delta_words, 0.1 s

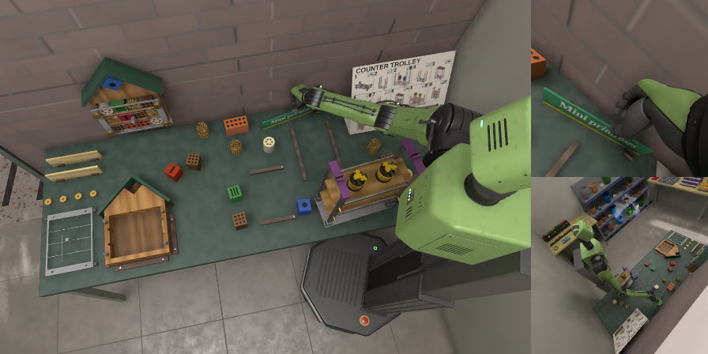R 125 1273 857, 0 100 5, -38 -5 92, 20, tips 15 29 124, 24 64 126, 6 64 125, -10 40 66. Base. Camera 1381, -1 92 38, 100 1 0

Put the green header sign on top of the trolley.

R left 1 down 1 tipaway 0t500500500m500500501r500499500 B500500500
